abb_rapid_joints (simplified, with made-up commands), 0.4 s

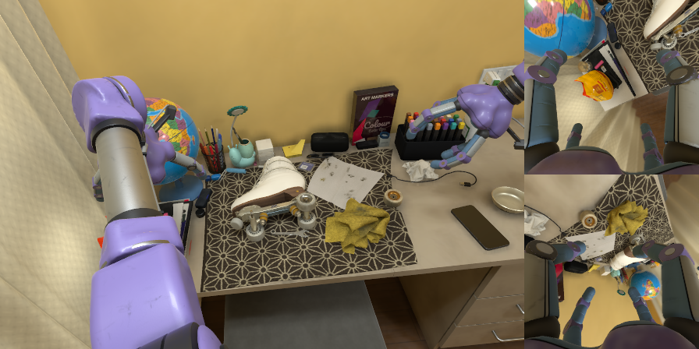R joints -26 104 89 -48 44 87, 606 -560 262, 51 38 -77, 41 69 60, 118, tips 0 -74 179, 63 0 179, 0 64 179, -63 0 179. L joints 77 -14 23 149 91 -125, 895 59 314, 40 -8 -91, -34 -94 -7, 195, tips 0 110 179, 110 0 179, 0 -110 179, -110 0 179. Camera 318 123 759, 64 -39 -66, -59 -80 -10
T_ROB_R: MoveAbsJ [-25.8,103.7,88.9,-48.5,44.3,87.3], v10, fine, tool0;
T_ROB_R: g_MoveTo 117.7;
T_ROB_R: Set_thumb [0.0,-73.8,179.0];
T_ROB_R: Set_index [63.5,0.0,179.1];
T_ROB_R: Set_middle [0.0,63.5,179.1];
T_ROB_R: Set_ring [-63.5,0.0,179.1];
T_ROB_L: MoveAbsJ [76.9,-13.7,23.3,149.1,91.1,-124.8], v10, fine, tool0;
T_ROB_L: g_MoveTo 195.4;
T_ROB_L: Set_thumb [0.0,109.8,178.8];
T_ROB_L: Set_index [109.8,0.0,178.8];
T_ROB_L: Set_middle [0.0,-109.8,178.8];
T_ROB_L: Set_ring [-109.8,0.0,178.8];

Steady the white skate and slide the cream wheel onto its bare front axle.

T_ROB_R: MoveAbsJ [-24.2,89.0,90.7,-40.4,28.9,83.0], v150, fine, tool0;
T_ROB_R: g_MoveTo 87.5;
T_ROB_R: Set_thumb [0.0,-55.8,179.0];
T_ROB_R: Set_index [50.4,0.0,179.1];
T_ROB_R: Set_middle [0.0,50.4,179.1];
T_ROB_R: Set_ring [-50.4,0.0,179.2];
T_ROB_L: MoveAbsJ [71.3,-14.8,24.1,147.6,69.5,-113.6], v150, fine, tool0;
T_ROB_L: Set_ring [-109.9,0.0,178.8];
